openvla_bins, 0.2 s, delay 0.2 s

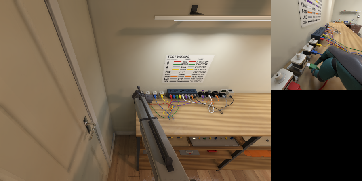R 119 80 1180, -1 27 96, 100 -1 1, 0, tips 16 36 122, 16 63 122, 7 33 70, -8 29 64, -17 31 56. Base. Camera 1704, 0 -77 -64

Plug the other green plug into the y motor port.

129 127 129 126 128 128 0 128 128 128 128 128 128 128 128 128 128 128 128 128 128 128 128 128 128
